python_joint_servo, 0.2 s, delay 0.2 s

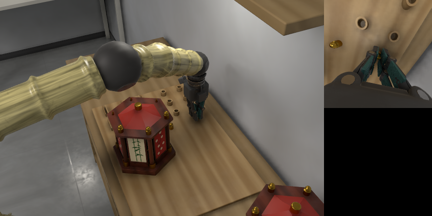R joints 103 15 38 61 -50 -57 -52, 954 -165 44, 0 0 -100, 98 -17 0, 10. Torso joints 642. Base. Camera 274 -974 974, 41 64 -65, 81 -58 -5
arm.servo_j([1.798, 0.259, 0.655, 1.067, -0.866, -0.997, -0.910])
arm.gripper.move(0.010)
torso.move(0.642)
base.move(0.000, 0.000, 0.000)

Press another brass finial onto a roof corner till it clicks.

arm.servo_j([1.883, 0.280, 0.643, 1.149, -0.854, -1.013, -0.886])
arm.gripper.move(0.000)
